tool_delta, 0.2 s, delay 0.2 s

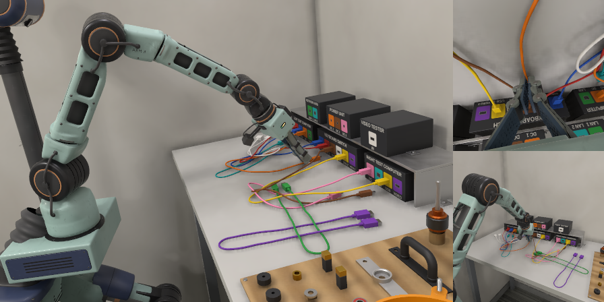R 162 419 1120, 52 81 27, -47 0 89, 2. Base. Camera 444, -4 32 95, 99 14 0

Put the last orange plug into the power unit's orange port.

R531520477487500482498 B500500500
